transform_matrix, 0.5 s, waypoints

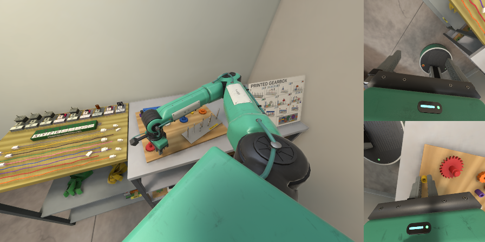R 426 -218 51, 0 1 -100, 100 -2 0, 14. L 534 300 267, 0 0 -100, 0 -100 0, 110. Base. Head -46 44. Camera 113 -59 584, 50 -52 -70, -72 -70 0
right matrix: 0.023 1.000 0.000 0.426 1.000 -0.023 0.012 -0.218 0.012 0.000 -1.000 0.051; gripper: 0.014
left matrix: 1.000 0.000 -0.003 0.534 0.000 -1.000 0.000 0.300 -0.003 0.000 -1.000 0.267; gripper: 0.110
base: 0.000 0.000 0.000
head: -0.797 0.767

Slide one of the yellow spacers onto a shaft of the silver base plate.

right matrix: 0.349 0.937 0.001 0.417 0.937 -0.349 0.008 -0.272 0.008 -0.002 -1.000 0.129; gripper: 0.000
left matrix: 1.000 0.000 -0.002 0.534 0.000 -1.000 0.000 0.300 -0.002 0.000 -1.000 0.267
base: 0.000 0.000 0.001
